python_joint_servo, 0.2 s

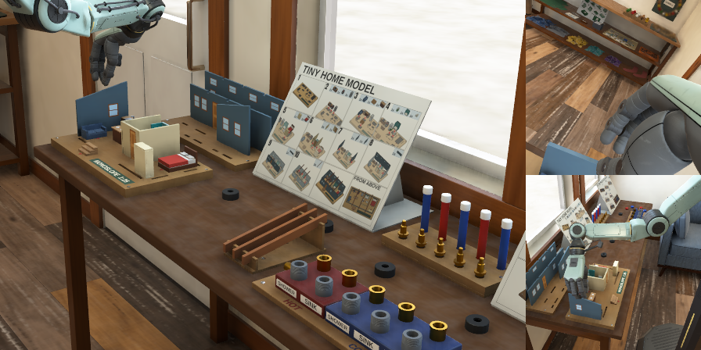R joints -81 37 53 44 -86 -68, 23 621 158, -18 -13 -97, -87 48 10, 16, tips 19 39 149, 30 74 150, 8 73 150, -13 48 80. Torso joints 785. Base. Camera 1340 -1194 721, -39 85 -36, 91 42 2
arm.servo_j([-1.406, 0.650, 0.927, 0.767, -1.503, -1.195])
arm.gripper.move(0.016)
arm.move_thumb(0.019, 0.039, 0.149)
arm.move_index(0.030, 0.074, 0.150)
arm.move_middle(0.008, 0.073, 0.150)
arm.move_ring(-0.013, 0.048, 0.080)
torso.move(0.785)
base.move(0.000, 0.000, 0.000)

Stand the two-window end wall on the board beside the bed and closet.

arm.servo_j([-1.400, 0.648, 0.929, 0.767, -1.501, -1.192])
arm.gripper.move(0.018)
arm.move_thumb(0.019, 0.038, 0.149)
arm.move_index(0.030, 0.075, 0.150)
arm.move_middle(0.008, 0.075, 0.150)
